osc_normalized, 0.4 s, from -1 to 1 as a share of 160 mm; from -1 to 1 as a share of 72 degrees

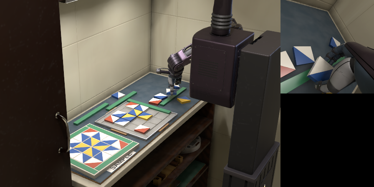R 425 -387 65, -2 2 -100, 51 -86 -3, 43, tips 12 11 104, 20 67 105, 5 67 105, -8 34 49, -18 33 44. Base. Camera -461 1261 933, 49 -76 -43, -84 -55 1

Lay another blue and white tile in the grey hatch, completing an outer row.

[0.328, 0.649, -0.008, 0.027, 0.029, 0.387, 0.31, 0.000, 0.000, 0.000, 0.000, 0.000, 0.000, 0.000, 0.000, 0.000, 0.000, 0.000, 0.000, -0.002, 0.006, -0.006, 0.000, 0.000, 0.000]
